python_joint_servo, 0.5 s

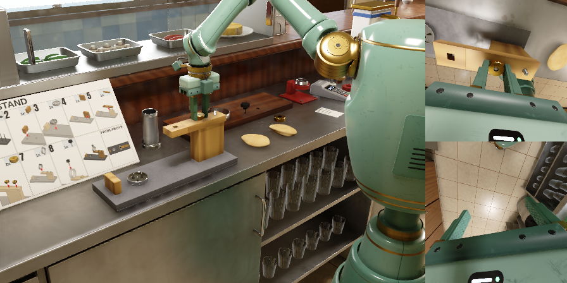R joints 3 137 5 126 154 -78 63, 335 -340 1183, 0 0 -100, 22 98 0, 110. L joints 142 36 83 116 46 64 -115, 20 608 1072, 0 1 -100, 75 -66 -1, 28. Torso joints 381. Base. Camera -1147 356 1557, 89 16 -43, 18 -98 1
right.servo_j([0.060, 2.394, 0.080, 2.191, 2.690, -1.363, 1.108])
right.gripper.move(0.110)
left.servo_j([2.480, 0.635, 1.452, 2.027, 0.797, 1.118, -2.011])
left.gripper.move(0.028)
torso.move(0.381)
base.move(0.000, 0.000, 0.000)

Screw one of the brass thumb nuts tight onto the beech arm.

right.servo_j([0.058, 2.394, 0.080, 2.190, 2.689, -1.363, 1.107])
left.servo_j([2.609, 0.617, 1.448, 2.029, 0.736, 1.004, -2.331])
left.gripper.move(0.016)
